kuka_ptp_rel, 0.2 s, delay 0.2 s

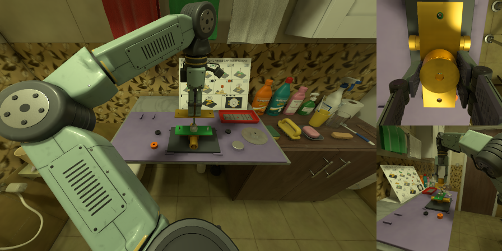R joints -61 119 64 99 55 107 36, 640 13 188, 0 0 -100, -100 -6 0, 42. Torso joints 605. Base. Camera 241 6 438, 76 6 -65, 7 -100 0

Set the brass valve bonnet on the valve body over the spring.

PTP_REL {A1 -0.11, A2 -0.18, A3 0.08, A4 0.42, A5 0.10, A6 -0.23, A7 -0.15}
GRIP(26.4)
